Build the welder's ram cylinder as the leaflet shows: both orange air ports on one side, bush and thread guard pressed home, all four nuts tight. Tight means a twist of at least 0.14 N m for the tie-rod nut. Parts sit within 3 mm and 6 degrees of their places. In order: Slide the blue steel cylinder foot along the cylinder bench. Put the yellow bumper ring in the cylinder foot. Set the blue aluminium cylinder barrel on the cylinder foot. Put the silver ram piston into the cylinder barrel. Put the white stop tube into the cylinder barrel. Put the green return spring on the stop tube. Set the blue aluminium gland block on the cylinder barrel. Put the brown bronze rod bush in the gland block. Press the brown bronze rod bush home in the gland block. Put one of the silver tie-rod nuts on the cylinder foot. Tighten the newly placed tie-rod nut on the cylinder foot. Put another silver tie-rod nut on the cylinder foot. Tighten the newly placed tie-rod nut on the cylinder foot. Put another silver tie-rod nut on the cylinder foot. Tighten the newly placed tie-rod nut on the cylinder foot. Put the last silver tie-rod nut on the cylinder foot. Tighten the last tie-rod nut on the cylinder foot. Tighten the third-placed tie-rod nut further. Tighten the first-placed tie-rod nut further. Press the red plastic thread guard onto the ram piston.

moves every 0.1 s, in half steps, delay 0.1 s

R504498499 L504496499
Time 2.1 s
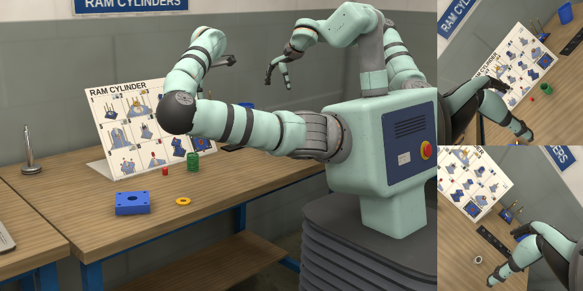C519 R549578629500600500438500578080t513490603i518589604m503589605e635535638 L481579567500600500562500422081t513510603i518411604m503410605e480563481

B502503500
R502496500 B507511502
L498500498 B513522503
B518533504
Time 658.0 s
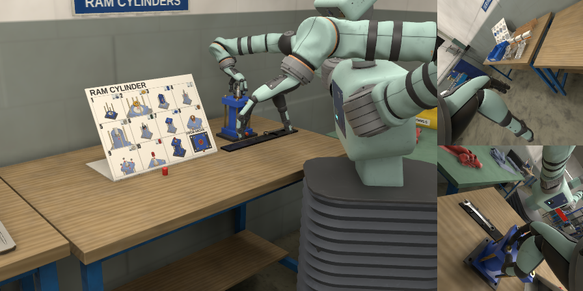C519 R520605703500600500567500426010t509523590i516554592m505537554e568552693 L523567463500600500596500527081t513510603i518411604m503410605e618527451

R502496498500498500500t502500500i499501500m500499503
Rt504501500i499500500m500500505
Rt504501500m500500505
R502496500t503499500i499502499m500500505
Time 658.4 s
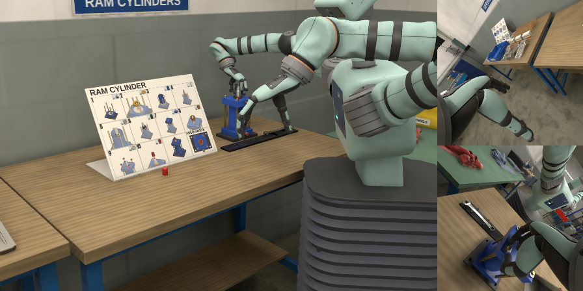C519 R520605703500600500568500426009t512524590i515555592m505537559e568552693 L523567463500600500596500527081t513510603i518411604m503410605e618527452

R502484500t502498500
R504470499
R504454499m500500501
R502442498t501500500
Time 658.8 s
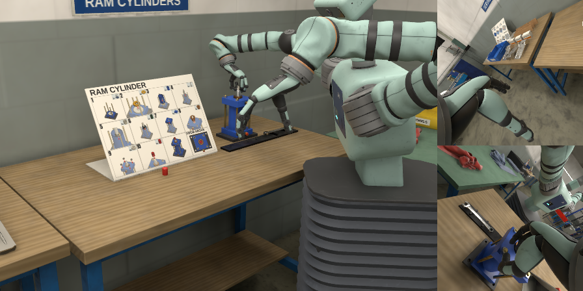C519 R520599703500600500568500426012t514522590i514557591m505536562e569549692 L523567463500600500596500527081t513510603i518411604m503410605e618527452

R501434496500490500500
R502436498500474500500
R500454498500452500500
R502470498500434500500
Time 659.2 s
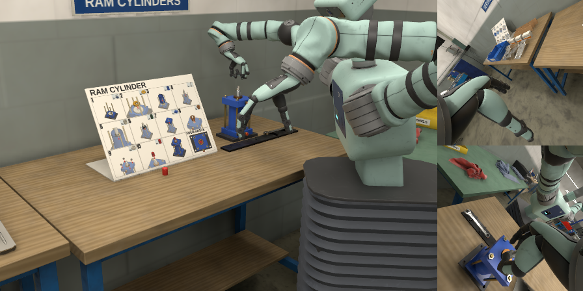C519 R520587703500600500581500441012t514522590i514557591m505536562e566538687 L523567463500600500596500527081t513510603i518411604m503410605e618527451

R502478498500424500500
R502480500502422500500
R502482500502424500500
R502484498500424500500
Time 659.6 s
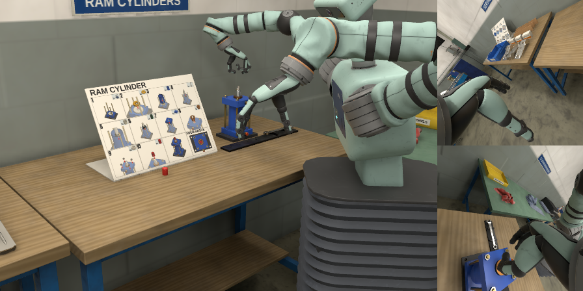C519 R520583703499600500600501496012t514522590i514557591m505536562e566530683 L523567463500600500596500527081t513510603i518411604m503410605e618527452

R497488494500422498500
R493492491500424500500
R489496489500424500500
R488498487500424500500
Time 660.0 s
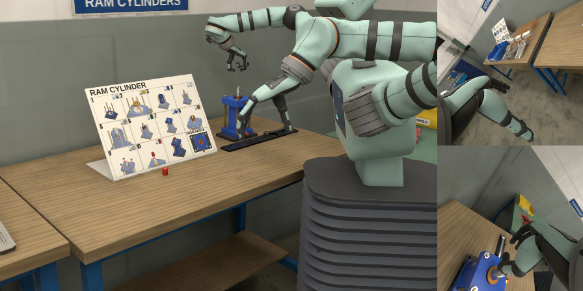C519 R518582701500600500585500553012t514522590i514557591m505536562e571526684 L523567463500600500596500527081t513510603i518411604m503410605e618527451

R488498487500424502500
R491496489500424502500e535512522
R491496489500424500500e538524527
R491498489500424500500e540526525
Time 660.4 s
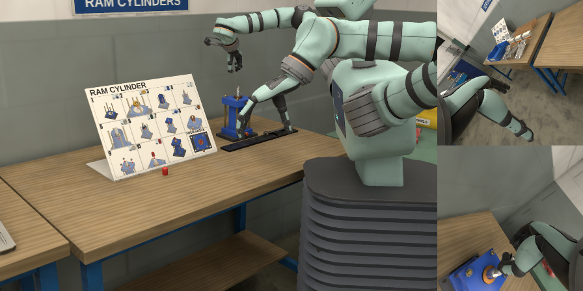C519 R515581699500600500541500591012t514522590i514557591m505536562e579529688 L523567463500600500596500527081t513510603i518411604m503410605e618527451

R491498489500426500500e542528525
R489498489498426500500e546534526
R489496489498424500500e546536524
R489498489498424502500
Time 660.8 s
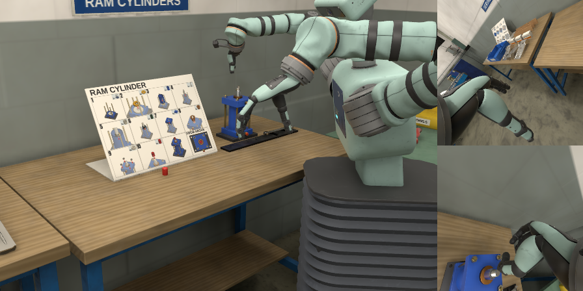C519 R512581696501600500483500599012t514522590i514557591m505536562e588536694 L523567463500600500596500527081t513510603i518411604m503410605e618527451

R488498487498424502500
R488498487498424500500
R488500487500424500500
R489510489498430502500
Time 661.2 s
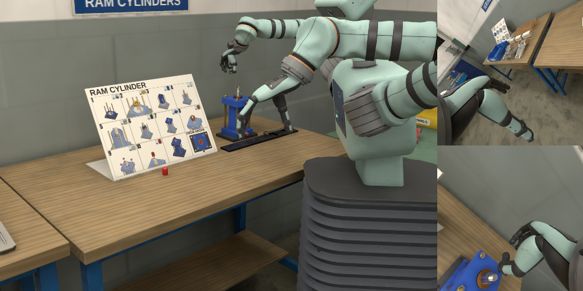C519 R509582693501600501431500572012t514522590i514557591m505536562e597542697 L523567463500600500596500527081t513510603i518411604m503410605e618527451

R493542493498456500500
R497572496498484500500
R500570498
R500550498
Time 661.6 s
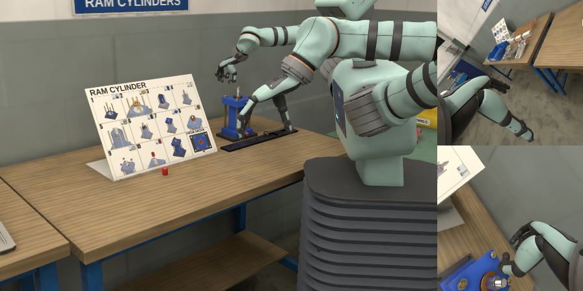C519 R507594692501600500418500557012t514522590i514557591m505536562e599544697 L523567463500600500596500527081t513510603i518411604m503410605e618527451

R502526500
R504506499
hold
hold
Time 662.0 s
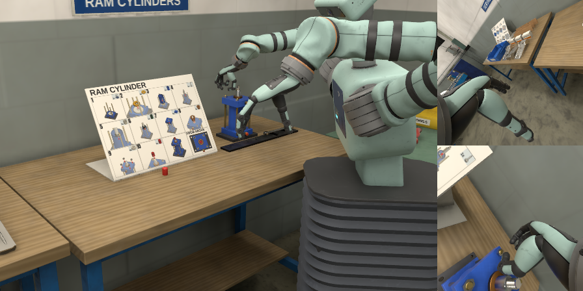C519 R507598692500600500418500557012t514522590i514557591m505536562e599545697 L523567463500600500596500527081t513510603i518411604m503410605e618527451

hold
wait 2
R502504500500506500500
R502510500500514500500
R502512502500518502500
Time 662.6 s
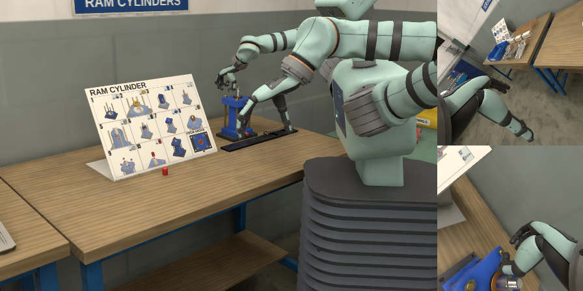C519 R507599692501600500421501561012t514522590i514557591m505536562e598544697 L523567463500600500596500527081t513510603i518411604m503410605e618527451

R502512502500516502500
R504514499500510500500
R504512499500506500500
R502512500
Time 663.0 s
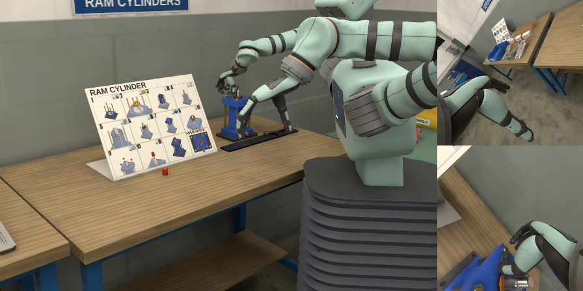C519 R508603693500600500427500568012t514522590i514557591m505536562e596544697 L523567463500600500596500527081t513510603i518411604m503410605e618527451

R502512500
R502506500
hold
hold
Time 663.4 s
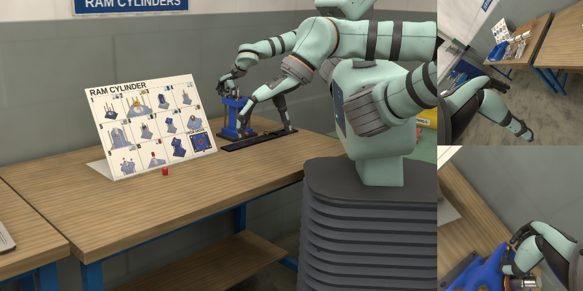C519 R507605693500600500427500568012t514522590i514557591m505536562e595544697 L523567463500600500596500527081t513510603i518411604m503410605e618527451

R502496498500498500500t500502500i500498500
Rt500505500i500496500
hold
R502496500500506500500i500495500
R502498500500532500500i500495500
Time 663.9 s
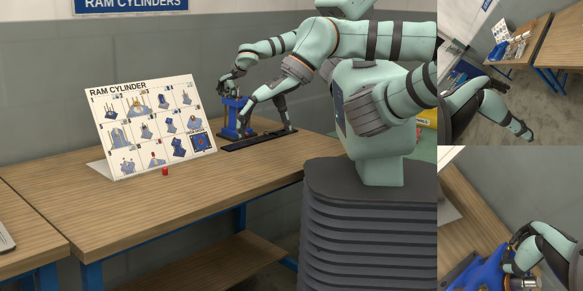C519 R507605692500600500427500568006t514526590i515554591m505536562e595543697 L523567463500600500596500527081t513510603i518411604m503410605e618527451

R502498500500560500500t500501500
R502496498500580500500t500501500i500498500
R502498498500590500500t501501499i501497499
R502498498502594498500t501509495i502490494m500500498
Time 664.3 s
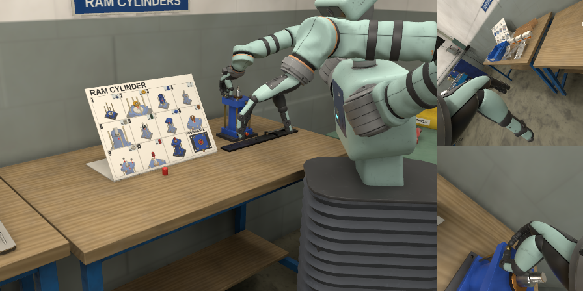C519 R508605692499600499467501594004t514527591i515551592m505536562e582539694 L523567463500600500596500527081t513510603i518411604m503410605e618527451

R504498497502594498500t502516491i503484490m500500497
R504496497502594500500t502514492i503486491
R502496498500592500500t503514493i503486493m500500497
R502496498500586500500t504513494i502488494
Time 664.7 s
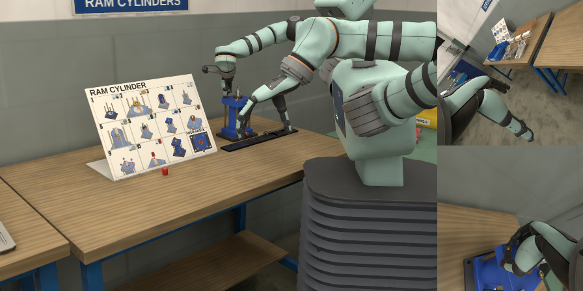C519 R508605692499600500537501593002t513528590i516549591m505536559e566537687 L523567463500600500596500527081t513510603i518411604m503410605e618527451

R502496498502574498500t504512494i502489494m500500497
R501498496502544498500t504510495i502490495
Rt504508496i502492496m500500497
R502498498500502500500t504506497i501494497
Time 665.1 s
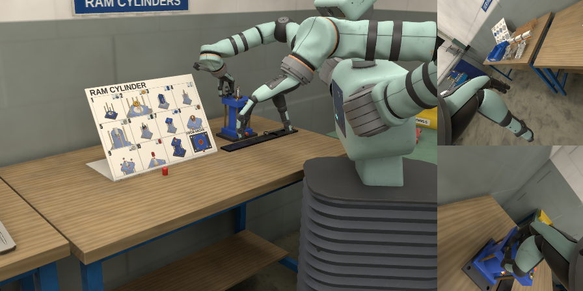C519 R508605692500600500573500569002t512528590i515549592m505536556e560538684 L523567463500600500596500527081t513510603i518411604m503410605e618527451

Rt504505497i501495497m500500498
Rt502503498i500496498
Rt500501500i500498500m500500501
R502498500500496500500t499499500i501500500
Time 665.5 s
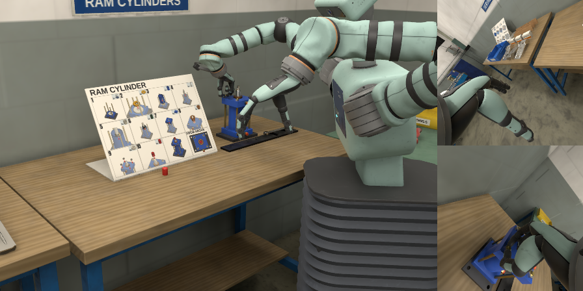C519 R508605692500600500573500568003t514528590i515550592m505536554e560538684 L523567463500600500596500527081t513510603i518411604m503410605e618527451

R502498500500474500500t499498501i500501500
R502498500500450500500t499497500i500502499
R502498502500440502500t500497500i500503499
R502496502500442502500t500495500i500506500m500500501
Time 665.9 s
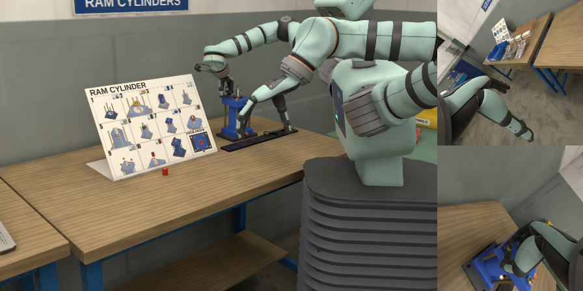C519 R508605692500600500548500588006t513525590i516552591m505536555e565537687 L523567463500600500596500527081t513510603i518411604m503410605e618527451

R502496500500464500500t501497500i499505500m500500504
Rm500500505
Ri499501500m500500505
R502498500
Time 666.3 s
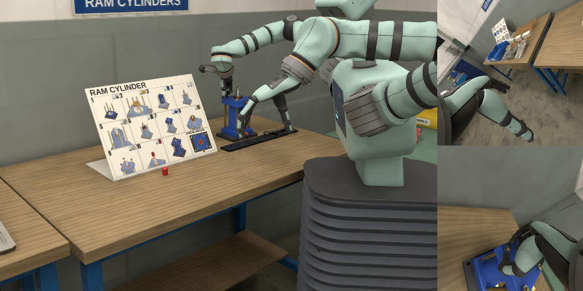C519 R508605692500600500533500594011t514522590i515557591m505536560e568537688 L523567463500600500596500527081t513510603i518411604m503410605e618527451

Rm500500502
hold
R502496500498496500500
R502498500500476500500
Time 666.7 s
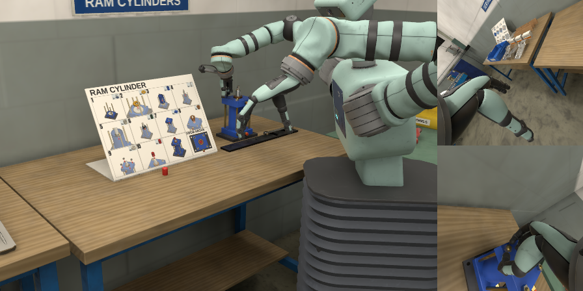C519 R508605692500600500532500595011t514522590i515557592m505536562e569537688 L523567463500600500596500527081t513510603i518411604m503410605e618527451

R502498502500452500500
R502496502500438500500
R502496502500432500500
R502498502500434500500
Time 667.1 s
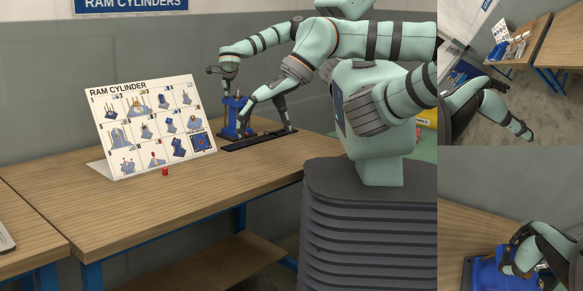C519 R508605692500600500489500599011t514522590i515557592m505536562e578539692 L523567463500600500596500527081t513510603i518411604m503410605e618527451

R502498500498444500500
R502498500498468502500
R502496500500490502500
hold
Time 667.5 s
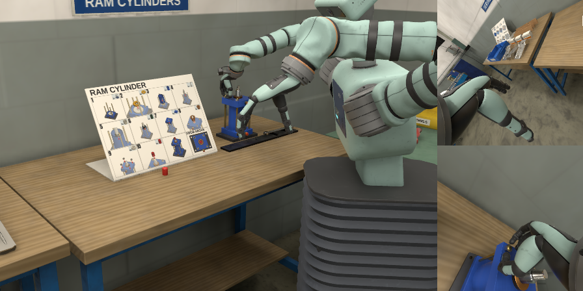C519 R508605692500600500463500593011t514522590i515557592m505536562e585541695 L523567463500600500596500527081t513510603i518411604m503410605e618527451

hold
R502498500t501502500i500497500
Rt501504500i500495500
hold
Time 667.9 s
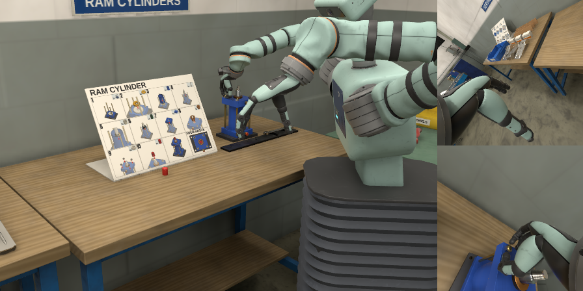C519 R508605692500600500463500593009t514524590i515554592m505536562e585541695 L523567463500600500596500527081t513510603i518411604m503410605e618527451

R502496500500506500500t500503500i500495500
R502496500500524500500t500502500i500497500
R502498498500546500500t500502500
R502498498500560500500t500502500
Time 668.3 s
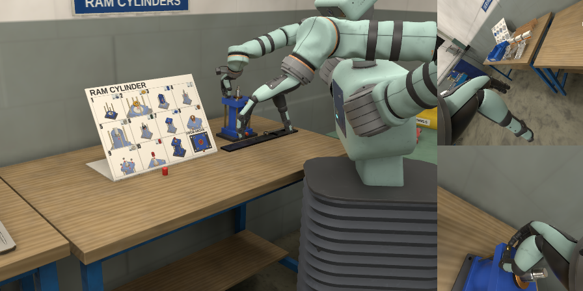C519 R508605692500600500481500598004t515527590i515551592m505536562e580539693 L523567463500600500596500527081t513510603i518411604m503410605e618527451

R502498498500564500500t500504498i501493497m500500499e442484475
R502498498500562500500t502511494i503487492m500500498
R502498500500554500500t503515492i504484490m500500497
R502498498500532500500t503513493i503485491m500500497
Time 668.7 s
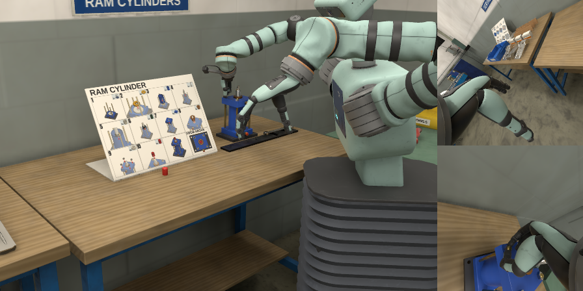C519 R508605692500600499527501596003t513527590i515550591m505536560e570537689 L523567463500600500596500527081t513510603i518411604m503410605e618527451

Ri503486492m500500497
Rt503512494i502487493m500500497
Rt503511495i502488494
Rt502508497i501491496
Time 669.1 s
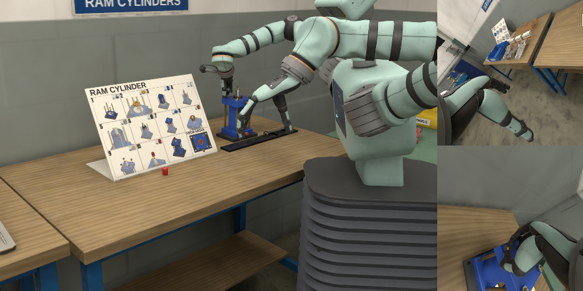C519 R508605692500600500531500595003t514527590i519549592m505536556e569537688 L524567463500600500596500527081t513510603i518411604m503410605e618527451

Rt500503499i497496498m500500501
R500498500t499499500i495501500
Rt500498500i497501499
Rt500497500i499502499
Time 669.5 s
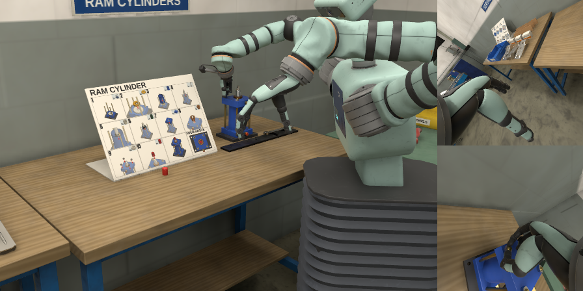C519 R508605692500600500531500595004t513526590i516551592m505536557e569537688 L523567463500600500596500527081t513510603i518411604m503410605e618527451

Rt500497500i499502500
Ri500502500
Rt501500500i500502500
Rt500501500
R502496500500494500500
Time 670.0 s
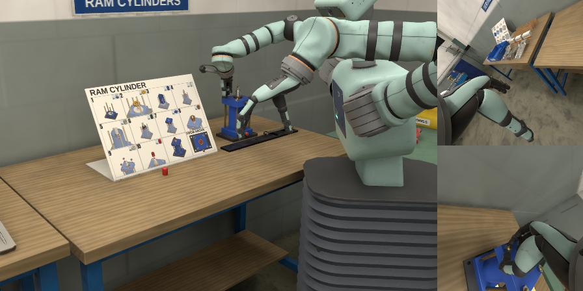C519 R508605692500600500531500595008t513525590i515554592m505536557e569537688 L523567463500600500596500527081t513510603i518411604m503410605e618527451

R502496500500466500500
R502498502500436500500t501499500i500501500m500500502
R502498502500424500500m500500503
R502498500500428500500i499501500m500500503
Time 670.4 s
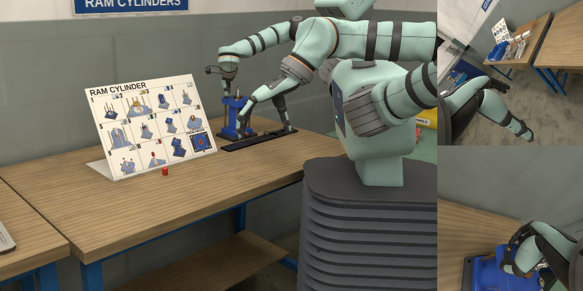C519 R508605692500600500490500600008t514524590i515554591m505536559e578538692 L523567463500600500596500527081t513510603i518411604m503410605e618527451

R502498500500456500500
Rm500500502
R500498500500498502500
hold
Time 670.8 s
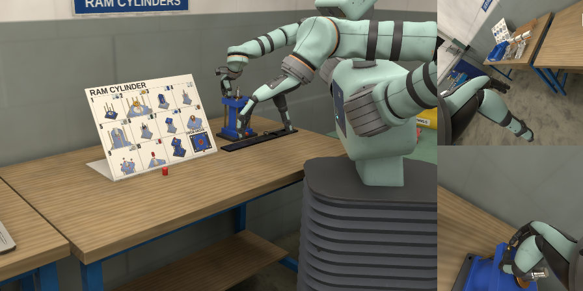C519 R507605692500600500471500596009t514524590i514555591m505536561e582540694 L523567463500600500596500527081t513510603i518411604m503410605e618527451

R504496499
Rt500502500i500497500
Rt501504500i501495500
hold
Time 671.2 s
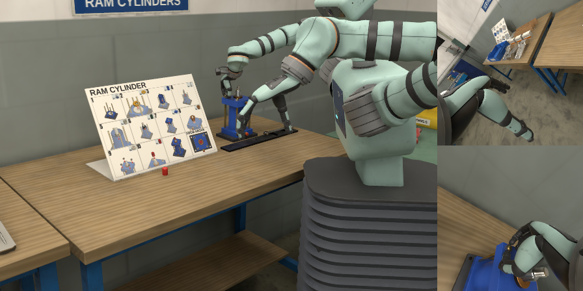C519 R508605692500600500471500596006t514525590i515553592m505536562e583540694 L523567463500600500596500527081t513510603i518411604m503410605e618527451

Ri500495500
R502498500500502500500t500497500i500495500
Rt500501499i500497498
R502498498498502500500t501509495i502491494m500501498
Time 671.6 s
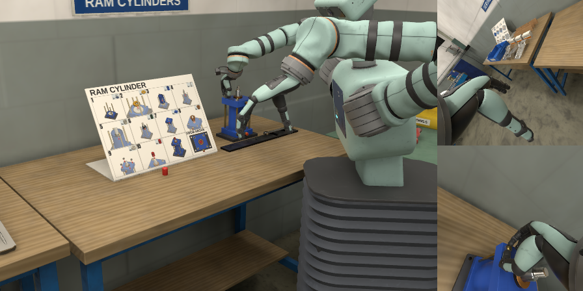C519 R508605693500600500472500596004t515526590i515549592m505536562e582540694 L523567463500600500596500527081t513510603i518411604m503410605e618527451

R502500498500512500500t502517491i503485489m500500497
R502498498500522500500t502517491i504483489
R502498498500528500500t503518490i504482488m500500497
R502498498500532500500
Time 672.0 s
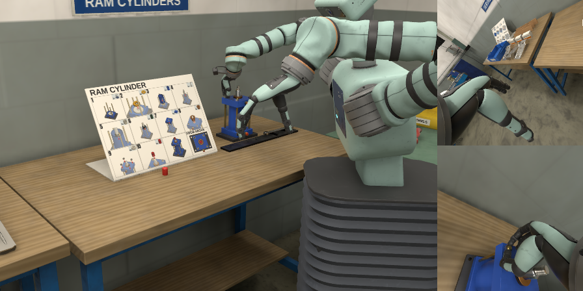C519 R508605692500600500486500599003t513528590i515550591m505536559e579539693 L523567463500600500596500527081t513510603i518411604m503410605e618527451

R502500498500534500500i504481487m500500497
R504500497500534500500
R504500497500534500500
R502500498500534500500t505518489m500500498
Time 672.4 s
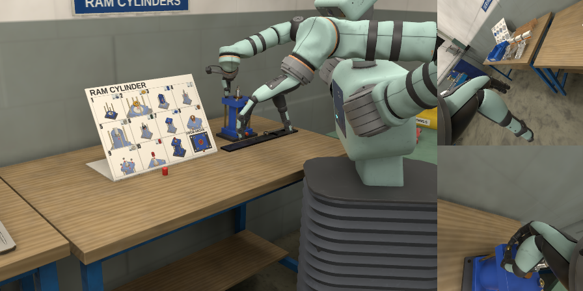C519 R508605692499600500511500599003t512528590i515550592m505536556e573538691 L523567463500600500596500527081t513510603i518411604m503410605e618527451

R502500498500530498500
R502500498500526498500
R502500500502516500500m500501498
R500500500
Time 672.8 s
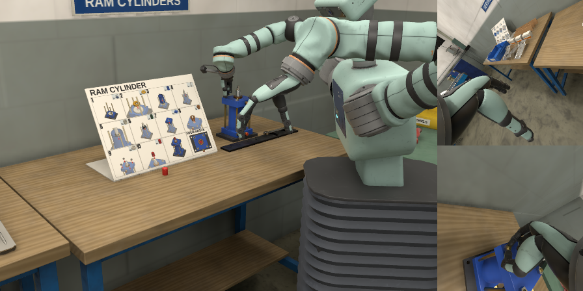C519 R508605692500600500529500596002t512528590i515550592m505537554e569538689 L523567463500600500596500527081t513510603i518411604m503410605e618527451

R500500500500502500500
hold
Rt505514492i503485491
R500498500t502505498i501494498
R500496500500498500500t500499500i500501500
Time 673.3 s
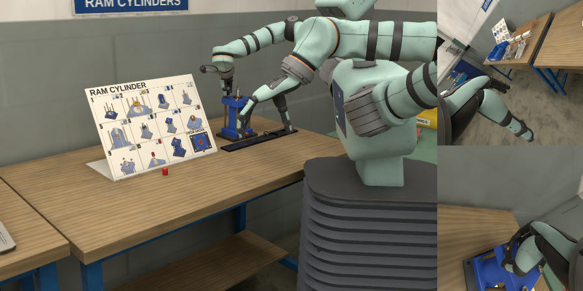C519 R508605692500600500529500596003t512528590i515550592m505537553e569538689 L523567463500600500596500527081t513510603i518411604m503410605e618527451

Rt500498500
R500496500t500497500i500502500
Rt500497500i500502500
Rt500497500i500503500
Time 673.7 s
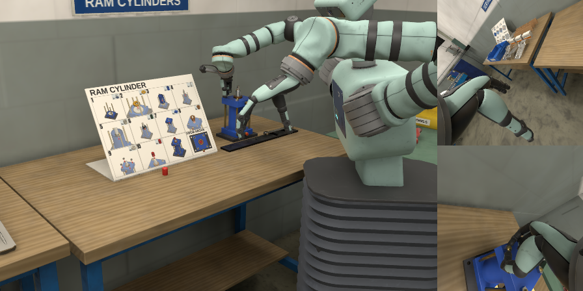C519 R508605692500600500529500596007t512525590i515552592m505537553e569538689 L523567463500600500596500527081t513510603i518411604m503410605e618527451

hold
Rt501499500m500500502
Rt502500500m500500505
Rm500498506
R502498500500494500500t502500501m500499506
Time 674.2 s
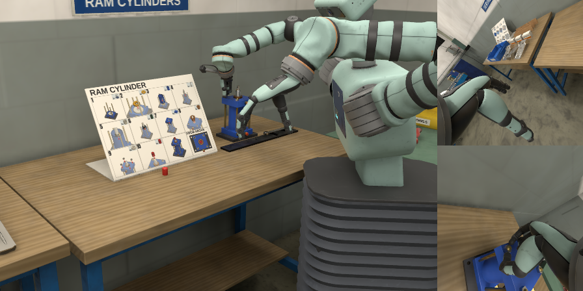C519 R508605692500600500529500596009t513524590i515554592m505537556e569538689 L523567463500600500596500527081t513510603i518411604m503410605e618527451

R502498500500466500500m500500505
R502498502500434500500
R504498501500420500500i499500500
R504498501500422502500
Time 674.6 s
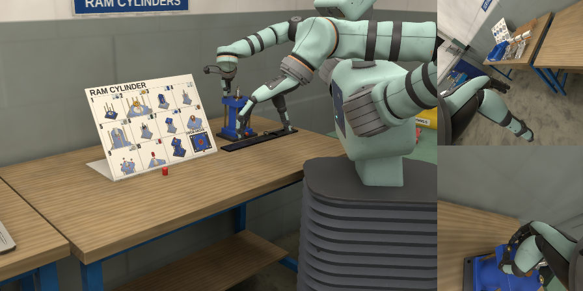C519 R508605692501600500495500600009t514524591i515554592m505537562e579539693 L523567463500600500596500527081t513510603i518411604m503410605e618527451

R502498500500452502500
R500498500500484500500
hold
hold
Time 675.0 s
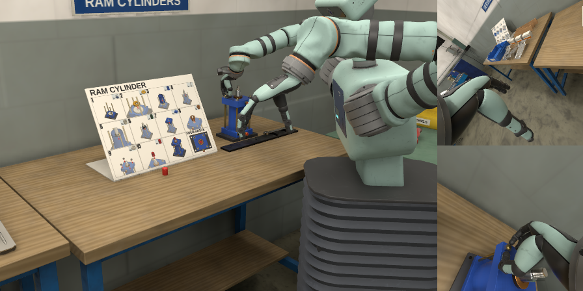C519 R508605693500600500466500594009t514524591i514554592m505537562e584541695 L523567463500600500596500527081t513510603i518411604m503410605e618527451

Rt500503500i500497500
Rt501505500i501495500
R504498499i501495500
R504498499498502500500t500503500i500500499m500500501
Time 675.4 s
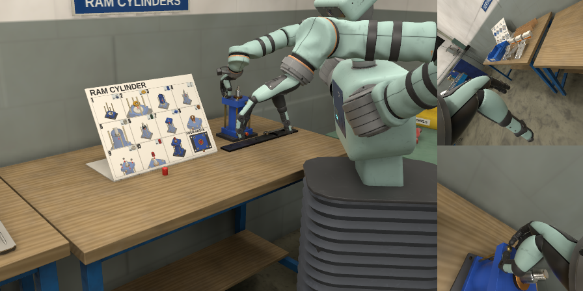C519 R507605693500600500466500594006t515526591i515553592m505537562e584541695 L523567463500600500596500527081t513510603i518411604m503410605e618527451

Rt500502498i501495497m500500501
R504500497500504500500t501509494i502488493m500500498
R502498500500512500500t502516490i504483490
R502498500500522500500t502516490i503483489m500500497e477490491
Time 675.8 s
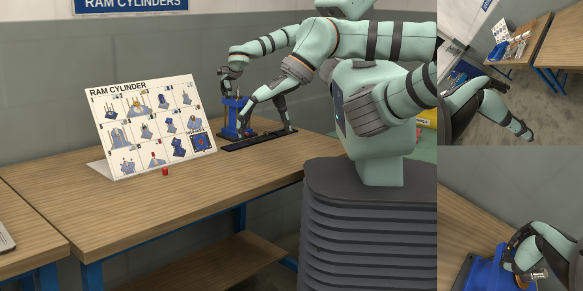C519 R508605692500600500469500595002t515528589i515551590m505537561e583540694 L523567463500600500596500527081t513510603i518411604m503410605e618527451

R502498498500528500500t503518490i504483489m500500497
R504498497500532500500
R502500500500534500500i503482489m500500497
R504500499500534500500
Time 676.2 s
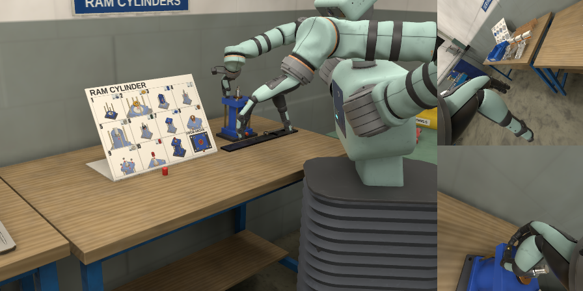C519 R508605692500600499490501599002t513529590i515551591m505537558e577538692 L523567463500600500596500527081t513510603i518411604m503410605e618527451

R504500499502534500500
R504500499500534500500i503482488m500500498
R504502499500530500500
R504502499500526500500
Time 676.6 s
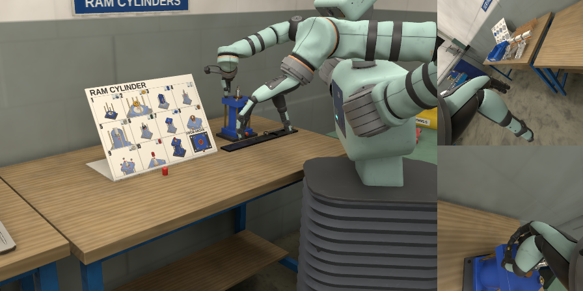C519 R507605692499600500514500599002t512528590i516551591m505537556e572538690 L523567463500600500596500527081t513510603i518411604m503410605e618527451

R504500499500516500500t506518489m500500498
hold
hold
R506498499t504510495i501490495
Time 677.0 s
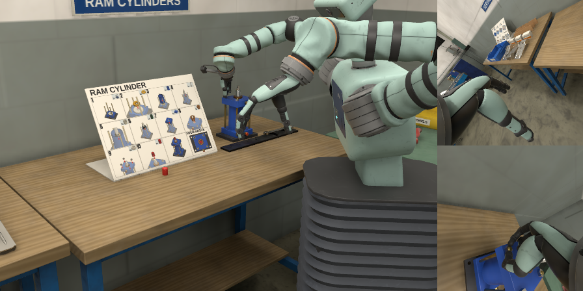C519 R507605692499600500523500597003t511528590i516551591m505537553e570538689 L523567463500600500596500527081t513510603i518411604m503410605e618527452

R506496499t501500500i500499500m500500501
Rt500499500i500501500
Rt499498500i500502500
Rt499497500i500503500
